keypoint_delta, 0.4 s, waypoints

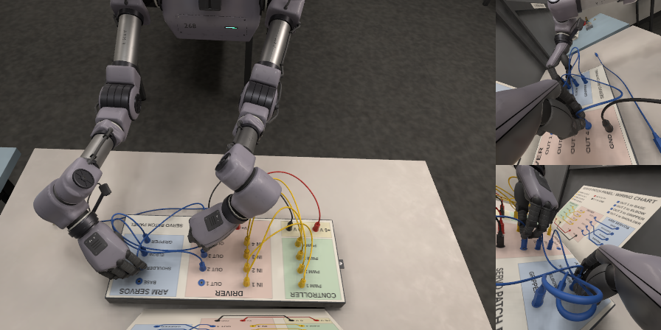R -228 779 302, 35 94 -1, 62 -24 -75, 0, tips 13 46 121, 22 64 127, 5 52 125, -11 49 122, -29 51 110. L -68 754 366, -5 99 10, 94 2 34, 0, tips 16 -44 123, 21 -58 125, 5 -56 125, -11 -40 64, -27 -38 57. Base. Camera 839, 3 79 61, 100 -4 0

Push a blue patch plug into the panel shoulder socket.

R502511504496501508502500501t505524487i498475491m500491495r500500500l500500500 L500504504500500501500500501t504473487i499516494m500515493r500500495l500500497 B500500500
